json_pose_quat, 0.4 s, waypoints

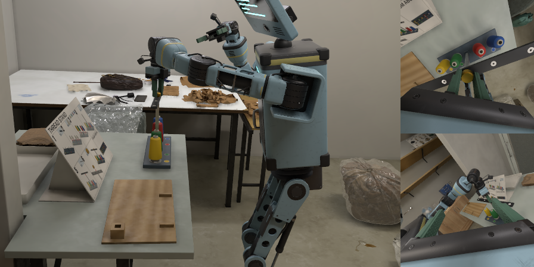R 325 -306 510, 48 87 -13, 77 -49 -41, 110. L 525 -68 280, 0 0 -100, -54 -84 0, 27. Base. Camera 267 1682 724, 3 -94 -33, -100 -5 5
{"right": {"position": [0.325, -0.306, 0.510], "rotation": [0.448, -0.714, -0.238, -0.483], "gripper": 0.110}, "left": {"position": [0.525, -0.068, 0.280], "rotation": [0.002, -0.960, 0.281, 0.000], "gripper": 0.027}, "base": [0.000, 0.000, 0.000]}

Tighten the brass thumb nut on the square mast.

{"left": {"rotation": [0.006, -0.749, 0.663, 0.004], "gripper": 0.000}}
